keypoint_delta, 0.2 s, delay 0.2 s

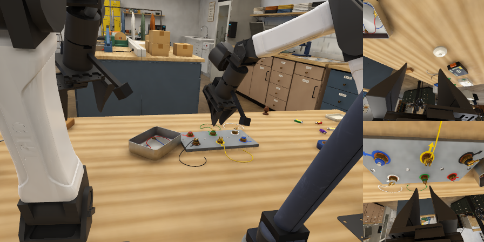R 136 281 756, -25 86 45, -87 1 -50, 28. L -198 181 509, -29 91 31, -69 3 -73, 75. Camera 338, 2 35 94, 100 -6 0

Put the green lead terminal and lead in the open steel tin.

R498501502499500500499500500 L500500500500500500500500500
